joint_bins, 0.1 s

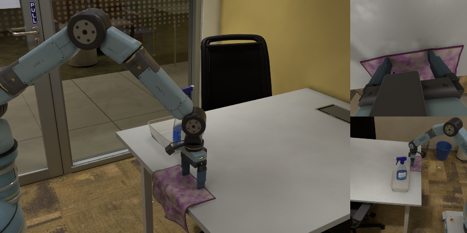R joints 34 51 0 87 0 42 -35, 771 -421 751, 0 0 -100, 0 -100 0, 91. Camera 159 -1396 1498, 44 80 -40, 87 -49 0

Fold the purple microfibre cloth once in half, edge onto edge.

125 133 128 117 128 134 131 249
